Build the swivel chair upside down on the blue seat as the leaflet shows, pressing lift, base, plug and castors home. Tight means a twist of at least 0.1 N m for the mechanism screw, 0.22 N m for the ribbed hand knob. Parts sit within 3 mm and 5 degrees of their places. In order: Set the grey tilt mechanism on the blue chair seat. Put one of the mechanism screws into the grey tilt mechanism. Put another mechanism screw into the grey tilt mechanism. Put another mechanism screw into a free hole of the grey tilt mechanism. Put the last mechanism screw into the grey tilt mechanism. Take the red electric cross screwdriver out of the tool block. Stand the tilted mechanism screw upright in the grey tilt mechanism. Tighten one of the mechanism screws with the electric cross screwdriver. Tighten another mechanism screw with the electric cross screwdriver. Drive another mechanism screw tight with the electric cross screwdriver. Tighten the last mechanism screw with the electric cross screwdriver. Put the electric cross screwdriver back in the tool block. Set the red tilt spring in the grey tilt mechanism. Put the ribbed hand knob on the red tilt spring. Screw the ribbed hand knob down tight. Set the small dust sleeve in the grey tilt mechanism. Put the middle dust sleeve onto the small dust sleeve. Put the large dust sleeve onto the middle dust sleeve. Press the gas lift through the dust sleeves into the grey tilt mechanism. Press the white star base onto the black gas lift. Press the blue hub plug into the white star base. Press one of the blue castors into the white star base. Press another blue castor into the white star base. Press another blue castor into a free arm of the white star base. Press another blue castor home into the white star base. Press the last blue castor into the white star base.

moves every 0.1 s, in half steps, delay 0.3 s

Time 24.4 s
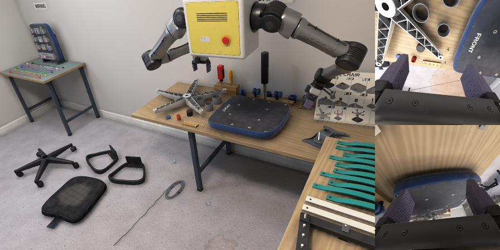C531 R647711614461592503475492404094e661616550 L500672709500600500583500445094e424632677

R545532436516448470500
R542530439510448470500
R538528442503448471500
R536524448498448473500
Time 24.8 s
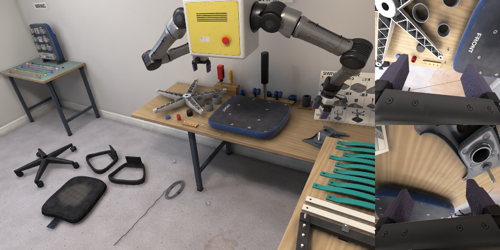C531 R659719597481598506519510402094e661611542 L500672709500600500583500445094e424632677

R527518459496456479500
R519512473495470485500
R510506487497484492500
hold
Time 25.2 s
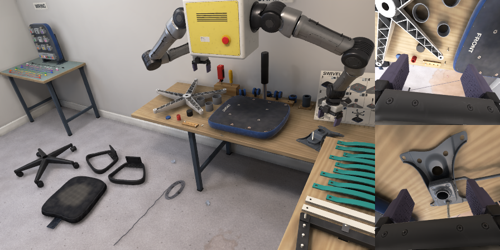C531 R666723587496600502551504414094e660610540 L500672709500600500583500445094e424632677

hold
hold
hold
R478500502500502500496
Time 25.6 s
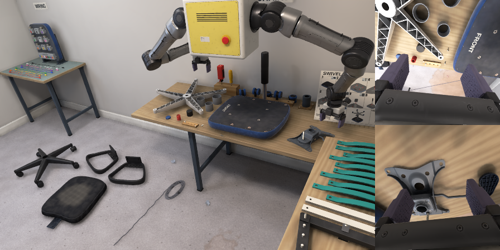C531 R667724586500600500557500418094e660610540 L500672709500600500583500445094e424632677

R451500504
R429502504498502499500
R415502507498504499500
R411500507
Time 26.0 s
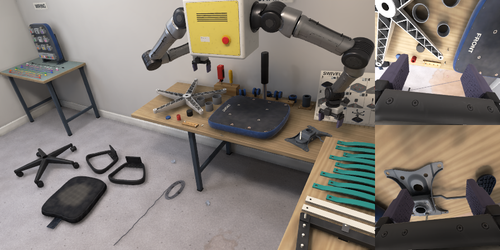C531 R662724586500600500556500417094e660611539 L500672709500600500583500445094e424632677

R416504505500502500500
R440528504
R467550502
R487558501
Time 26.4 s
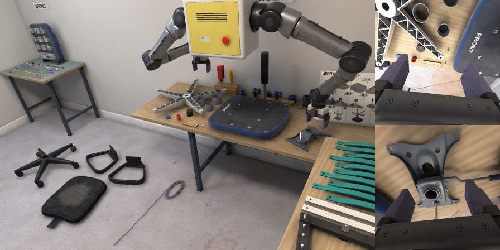C531 R642725588500600500554500416090e657615538 L500672709500600500583500445094e424632677

R496554500
R500538500
R502520501
R502508501
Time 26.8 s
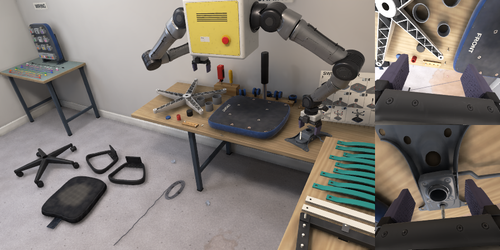C531 R639736588500600499554499416090e652624541 L500672709500600500583500445094e424632677

R502502501500502500500
R500500500
R500500500500500500460
R500500500500500500460
